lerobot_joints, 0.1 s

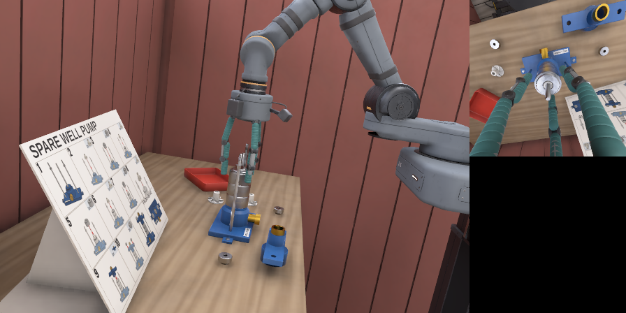R joints 4 -15 27 113 -12 46 -31, 550 54 146, 0 0 -100, -50 87 0, 71. Torso joints 801. Base. Camera 461 1018 410, 11 -97 -23, -98 -14 13
{"j1.pos": 3.9, "j2.pos": -14.9, "j3.pos": 27.3, "j4.pos": 112.8, "j5.pos": -12.1, "j6.pos": 46.4, "j7.pos": -31.1, "grip.pos": 55, "t1.pos": 801.5, "forward.pos": 0.0, "left.pos": 0.0, "turn_left.pos": 0.0}

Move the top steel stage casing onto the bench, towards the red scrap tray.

{"j1.pos": 3.9, "j2.pos": -14.9, "j3.pos": 27.3, "j4.pos": 112.7, "j5.pos": -12.1, "j6.pos": 46.4, "j7.pos": -31.1, "grip.pos": 41, "t1.pos": 801.5, "forward.pos": 0.0, "left.pos": 0.0, "turn_left.pos": 0.0}
